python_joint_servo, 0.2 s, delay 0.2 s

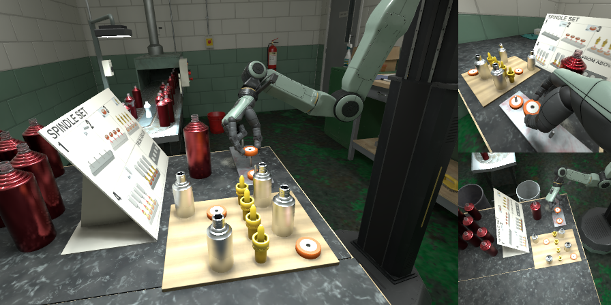R joints 17 13 104 40 -94 -10, 592 29 83, -15 48 -87, 97 26 -2, 24, tips 19 26 148, 20 85 150, 8 54 76, -14 52 67. Torso joints 736. Base. Camera 849 704 391, -25 -88 -41, -96 29 -4
arm.servo_j([0.288, 0.228, 1.819, 0.705, -1.633, -0.169])
arm.gripper.move(0.024)
arm.move_thumb(0.019, 0.026, 0.148)
arm.move_index(0.020, 0.085, 0.150)
arm.move_middle(0.008, 0.054, 0.076)
arm.move_ring(-0.014, 0.052, 0.067)
torso.move(0.736)
base.move(0.000, 0.000, 0.000)

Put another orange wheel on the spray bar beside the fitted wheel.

arm.servo_j([0.292, 0.204, 1.783, 0.710, -1.580, -0.216])
arm.gripper.move(0.009)
arm.move_thumb(0.021, 0.050, 0.143)
arm.move_index(0.024, 0.062, 0.144)
arm.move_middle(0.008, 0.053, 0.076)
arm.move_ring(-0.014, 0.051, 0.068)
